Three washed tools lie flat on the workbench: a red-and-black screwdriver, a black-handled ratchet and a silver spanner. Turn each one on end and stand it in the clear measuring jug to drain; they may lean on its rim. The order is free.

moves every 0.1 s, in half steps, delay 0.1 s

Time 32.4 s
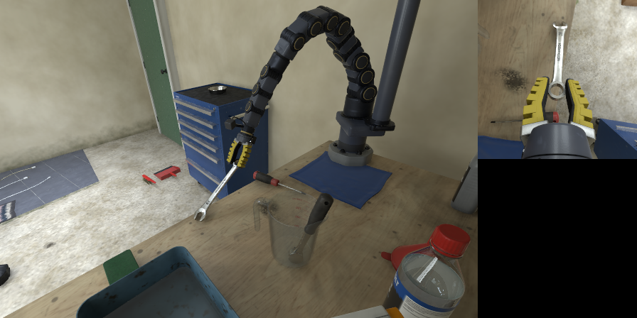C528 R493592414463584461428500569024e537507435

R444418447
R447426444501500502500
R454430439
R462426431501498502500
R476418425501494504500
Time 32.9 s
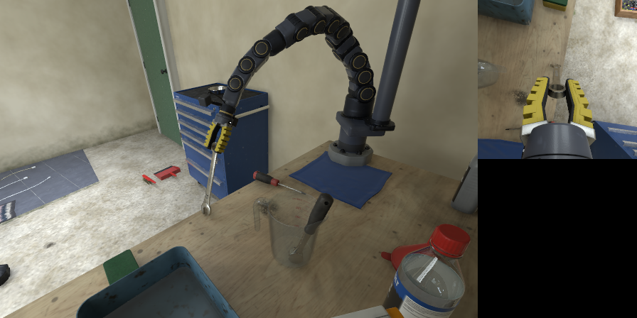C528 R480570399462584461428499569024e538500431

R495412424500492506500
R517412424500490506500
R537416427501488504500
R555420433501486502500e539458469
R570424439500486500500
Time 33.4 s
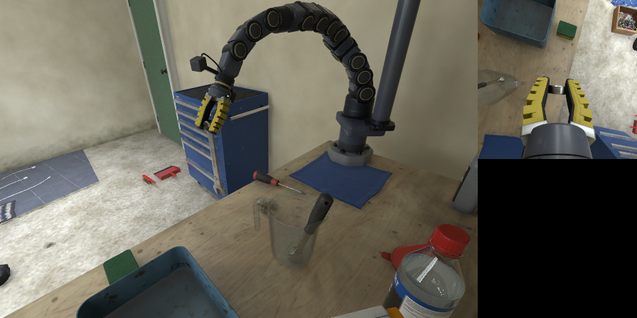C528 R482544378462583459422495563024e540494426

R580430446500488500500
R588436452499488496500
R595442457498486494500
R596446461496488495500
R596454466499490496500
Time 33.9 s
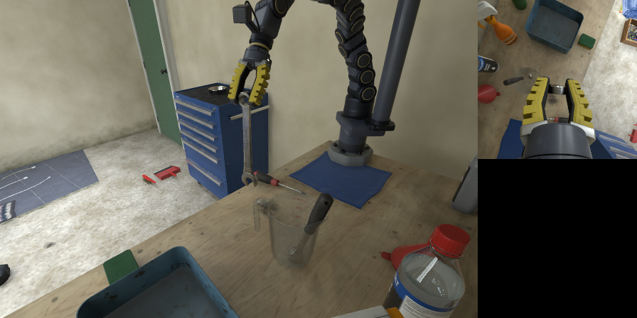C528 R505526365469583453415498553024e556482420

R588464471499494496500
R576474476
R565484478
R550488480
R536494483
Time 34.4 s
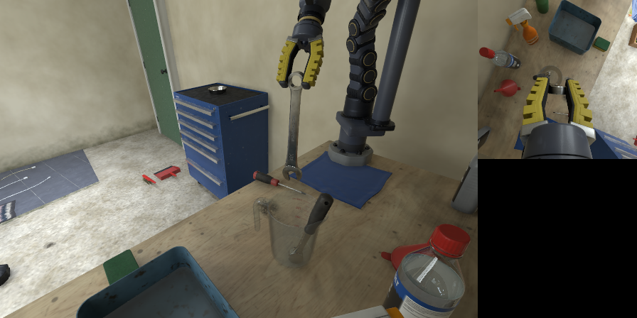C528 R527519357472583451413500550024e575475416

R522500489
R512502493500498500500
hold
hold
hold
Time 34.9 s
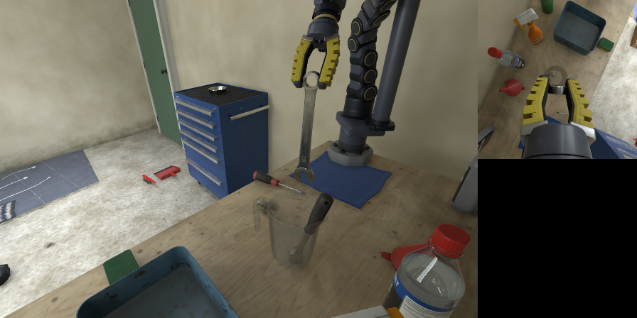C528 R531519355473583451413500549024e580475414

R498508494500498500500
R495522487500496500500
R491550484498494501500
R492576486496492501500
R496600491498494501500e497538475
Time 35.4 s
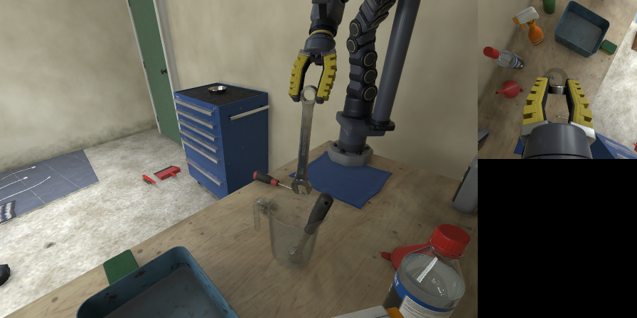C528 R530527352474582449411500546024e578478413

R498610494e496542474
R499614498
R500606500
R502588499
R500568500
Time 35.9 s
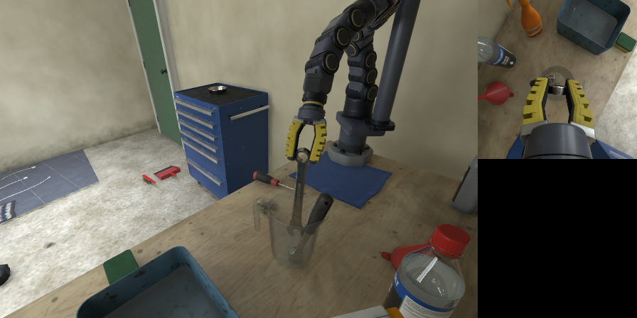C528 R529553351475582448410500544024e576491406

R500546500
R501530504
R504516511
R507510523499500498500
R509506539498500494500e500480515
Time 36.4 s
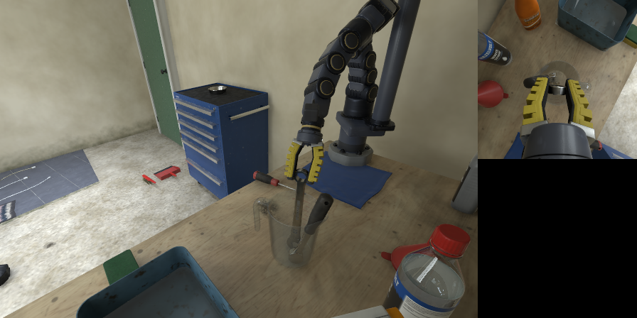C528 R530566352475582449410500544024e575497403

R513504553498498494500
R515504554498498494500
R513506549498498494500
R510508535
R506506519501498497523
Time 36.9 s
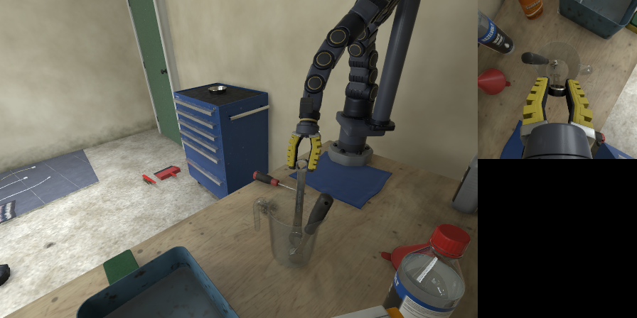C528 R533567366479581446410506543024e575492409

hold
hold
R501502502
hold
hold
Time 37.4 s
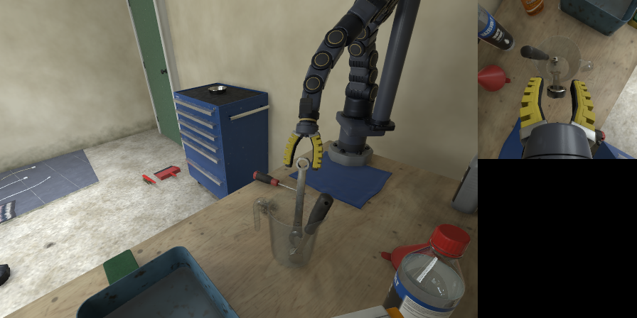C528 R533568368481582446410506543043e575491410

hold
R503488507
R504478516e507480517
R500472532497504499500e497468531
R493478546496512495506e488470539
R476506553491532482500e464486538
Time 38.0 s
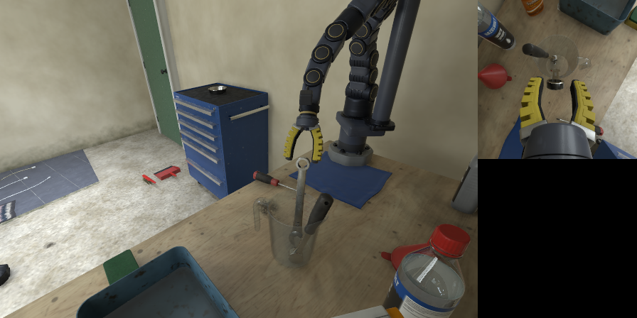C528 R534564372480582446410507544043e575487414

R463538558487552468507e435506541
R462554565486560460500
R465556568487560456500
R468558575488558453500
R468556582491554452500
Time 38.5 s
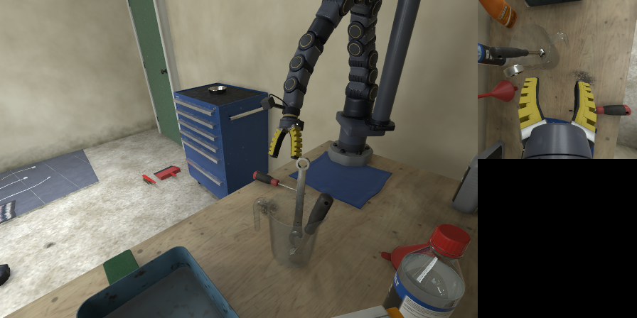C528 R525572388480582447444535575054e559489426

R472556585495552450500
R475556588498550447503
R477552587502550445500
R480550585507548443500
R485548580510544444500
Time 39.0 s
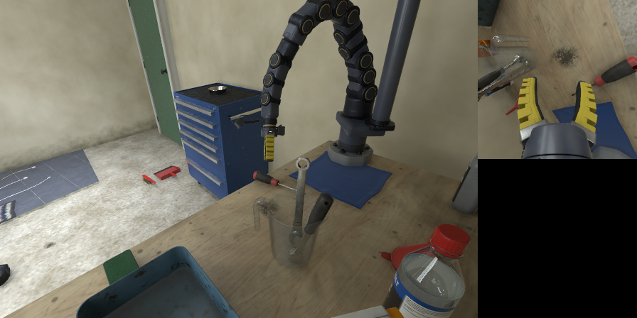C528 R517587411495587451507550587058e541499438

R486544572510538451500
R490542562510530459500
R492534551507522469500
R496528534506514483500
R499520518503506492500
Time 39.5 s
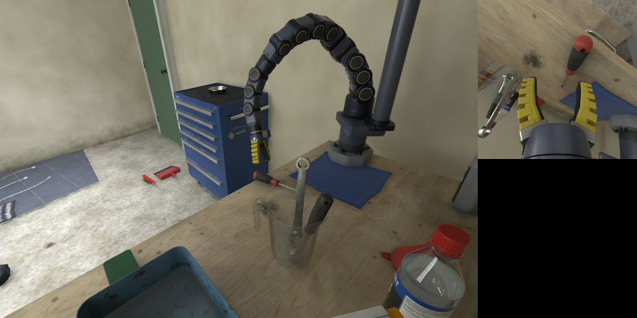C528 R514599429518588457551529581058e529511448

R499510507501502497500
hold
hold
hold
R504510499
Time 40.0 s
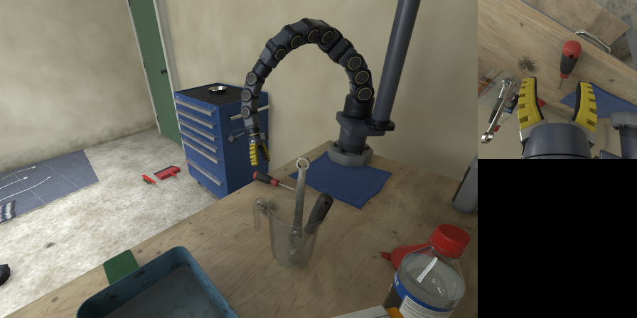C528 R514601431520588458554526580058e527514450

R506524500
R506540500501498502500
R506552500
R504552500503498501500
R502542499
